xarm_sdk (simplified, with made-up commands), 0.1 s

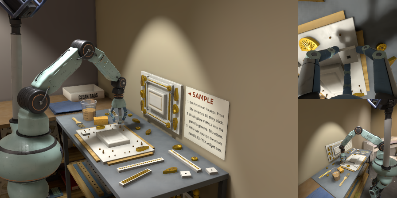R 526 190 69, 0 0 -100, 71 -71 0, 49, tips 0 -32 146, 28 16 146, -29 17 146. Base. Camera -226 -1560 755, 47 84 -27, 88 -48 1
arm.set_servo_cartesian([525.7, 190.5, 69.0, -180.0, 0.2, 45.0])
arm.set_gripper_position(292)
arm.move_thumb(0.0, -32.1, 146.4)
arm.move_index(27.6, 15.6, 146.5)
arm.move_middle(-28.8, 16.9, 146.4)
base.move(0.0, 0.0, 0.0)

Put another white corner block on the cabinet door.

arm.set_servo_cartesian([524.9, 188.5, 68.8, -179.9, 0.3, 44.9])
arm.set_gripper_position(203)
arm.move_thumb(0.0, -27.2, 145.0)
arm.move_index(20.5, 11.2, 144.3)
arm.move_middle(-22.5, 12.4, 144.8)
base.move(-0.1, -0.1, 0.0)
